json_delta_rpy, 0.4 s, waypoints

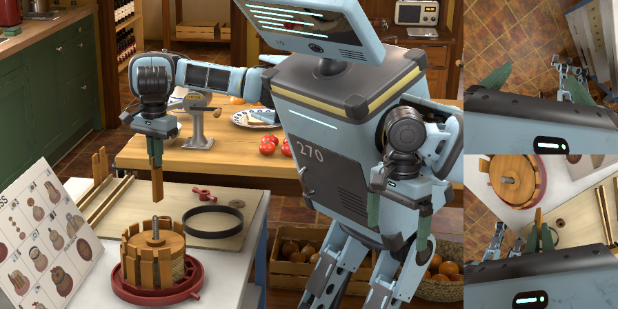R 452 -249 279, 0 0 -100, 39 -92 0, 7. L 306 411 310, -1 0 -100, 0 -100 0, 110. Base. Camera 1270 1205 944, -55 -75 -37, -81 59 0

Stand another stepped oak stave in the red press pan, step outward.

{"right": {"position": {"x": 27.2, "y": 142.2, "z": -2.8}, "rotation": {"roll": 0.3, "pitch": 0.2, "yaw": -6.6}, "grip": 0.00}, "left": {"position": {"x": 0.0, "y": 0.1, "z": 0.1}, "rotation": {"roll": -0.1, "pitch": -0.1, "yaw": 0.0}}, "base": {"forward": 0.1, "left": 0.1, "turn_left": 0.0}}
